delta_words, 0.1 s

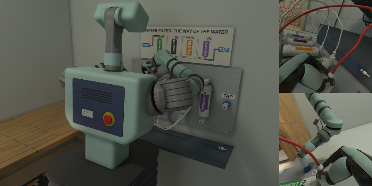R 45 278 1363, -1 86 52, -81 -31 49, 4, tips 14 27 104, 13 49 105, 5 38 53. L -52 397 1420, 9 89 46, -84 -18 51, 4, tips 14 -27 104, 14 -49 105, 6 -38 53. Camera 1433, 0 28 96, 100 -1 0

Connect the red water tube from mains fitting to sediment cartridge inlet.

R left 1 near 1 tipaway 0 close 1t500499500i500501500 L near 1 close 1t501501500i500499500m500500500
